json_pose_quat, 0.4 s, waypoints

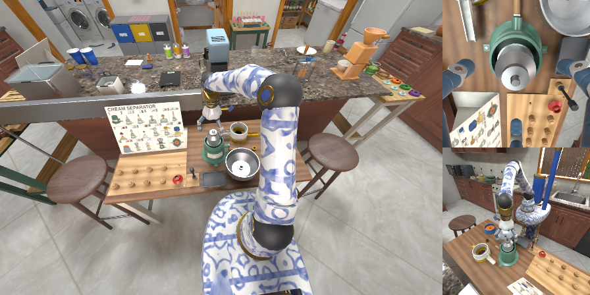R 554 125 233, 0 0 -100, -89 46 0, 112, tips 0 -64 147, 55 32 147, -55 32 147. Base. Head -6 54. Camera 13 143 800, 58 -7 -81, -11 -99 0
{"arm": {"position": [0.554, 0.125, 0.233], "rotation": [0.002, 0.518, -0.855, -0.001], "gripper": 0.112, "thumb": [0.000, -0.064, 0.147], "index": [0.055, 0.032, 0.147], "middle": [-0.055, 0.032, 0.147]}, "base": [0.000, 0.000, 0.000], "head": [-0.113, 0.943]}

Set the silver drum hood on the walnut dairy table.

{"arm": {"position": [0.553, 0.126, 0.225], "rotation": [0.001, 0.518, -0.855, -0.002]}}
